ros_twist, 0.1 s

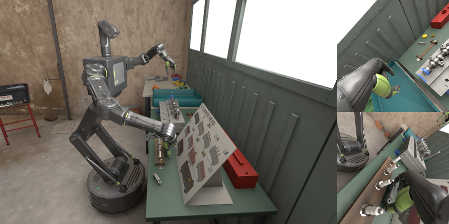R 517 -346 837, 15 8 -99, -25 97 4, 43, tips 15 7 124, 15 86 125, 6 44 74, -10 40 65, -21 39 59. L 413 331 1137, 0 0 -100, -100 0 0, 19, tips 16 -23 124, 15 -70 125, 7 -44 74, -10 -40 66, -21 -39 59. Base. Camera 619 -1094 1403, -14 91 -40, 99 16 3

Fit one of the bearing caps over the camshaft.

right_twist: {linear: {x: -0.002, y: 0.007, z: 0.017}, angular: {x: 0.00, y: 0.00, z: 0.00}}
right_gripper: {position: 0.026}
right_thumb: {thumb_x: 0.000, thumb_y: 0.015, thumb_z: 0.000}
right_index: {index_x: 0.001, index_y: -0.015, index_z: 0.000}
right_middle: {middle_x: 0.000, middle_y: 0.000, middle_z: 0.000}
right_ring: {ring_x: 0.000, ring_y: 0.000, ring_z: 0.000}
right_little: {little_x: 0.010, little_y: 0.000, little_z: -0.005}
left_twist: {linear: {x: 0.000, y: 0.000, z: 0.000}, angular: {x: 0.00, y: 0.00, z: 0.00}}
left_gripper: {position: 0.018}
left_thumb: {thumb_x: 0.000, thumb_y: 0.000, thumb_z: 0.000}
left_index: {index_x: 0.000, index_y: 0.000, index_z: 0.000}
left_middle: {middle_x: 0.000, middle_y: 0.000, middle_z: 0.000}
left_ring: {ring_x: 0.000, ring_y: 0.000, ring_z: 0.000}
left_little: {little_x: 0.000, little_y: 0.000, little_z: 0.000}
cmd_vel: {linear: {x: 0.000, y: 0.000}, angular: {z: 0.00}}
